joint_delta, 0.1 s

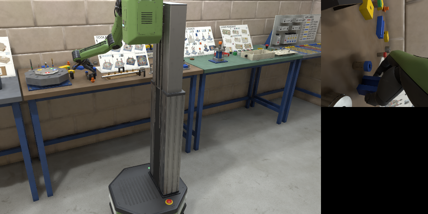R joints -2 48 64 -93 57, 212 -649 894, -70 -6 -71, 9 -100 0, 23, tips 16 19 125, 15 72 126, 6 43 74, -10 40 66. Torso joints 838. Base. Camera 472 1319 1472, -35 -84 -41, -93 37 3

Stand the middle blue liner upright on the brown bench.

R500500500500500484t500509498i501491498m500500500r500500499 B500500500
